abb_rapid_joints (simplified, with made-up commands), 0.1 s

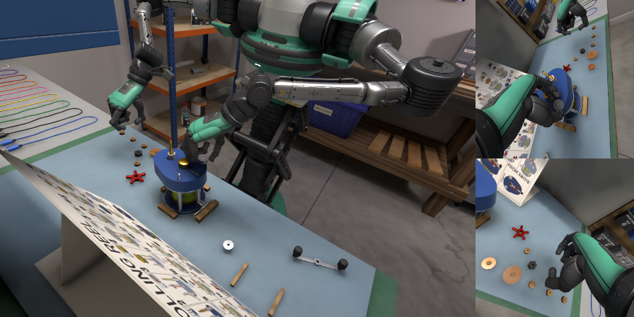R joints 92 67 -109 119 41 -54 72, 483 -234 113, 0 0 -100, 100 -1 0, 18, tips 17 24 106, 17 70 108, 7 43 74, -10 41 66, -21 39 59. L joints 84 48 -91 108 77 -46 6, 481 53 155, 0 -2 -100, -57 82 -1, 26, tips 15 -26 124, 24 -67 125, 7 -67 125, -10 -40 64, -22 -40 58. Torso joints 292. Base. Camera 857 358 525, -70 -38 -60, -56 82 12
T_ROB_R: MoveAbsJ [92.1,67.2,-109.4,118.7,41.2,-54.2,71.5], v10, fine, tool0;
T_ROB_R: g_MoveTo 17.7;
T_ROB_R: Set_thumb [16.8,23.8,106.4];
T_ROB_R: Set_index [16.9,69.7,107.7];
T_ROB_R: Set_middle [6.5,43.4,74.2];
T_ROB_R: Set_ring [-9.7,40.7,66.2];
T_ROB_R: Set_little [-21.4,39.0,59.3];
T_ROB_L: MoveAbsJ [83.8,48.1,-91.4,107.5,76.7,-45.6,6.5], v10, fine, tool0;
T_ROB_L: g_MoveTo 26.0;
T_ROB_L: Set_thumb [15.0,-26.2,124.0];
T_ROB_L: Set_index [23.8,-67.2,125.1];
T_ROB_L: Set_middle [6.6,-67.2,125.1];
T_ROB_L: Set_ring [-9.8,-40.2,64.2];
T_ROB_L: Set_little [-21.8,-39.9,58.2];
Set_torso [291.6];
Set_base [0.0,0.0,0.0];

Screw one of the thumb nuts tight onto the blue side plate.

T_ROB_R: MoveAbsJ [92.0,67.2,-109.4,118.7,41.2,-54.1,71.5], v10, fine, tool0;
T_ROB_R: g_MoveTo 18.2;
T_ROB_R: Set_thumb [17.0,23.4,106.4];
T_ROB_R: Set_middle [6.6,43.5,73.4];
T_ROB_R: Set_ring [-9.8,40.7,66.4];
T_ROB_R: Set_little [-21.6,39.3,58.6];
T_ROB_L: MoveAbsJ [82.8,47.3,-91.4,113.7,54.6,-53.4,42.0], v300, fine, tool0;
T_ROB_L: g_MoveTo 26.1;
T_ROB_L: Set_thumb [14.8,-26.0,124.0];
T_ROB_L: Set_ring [-9.8,-40.2,66.2];
T_ROB_L: Set_little [-21.8,-40.0,58.1];
Set_base [0.0,0.2,0.0];
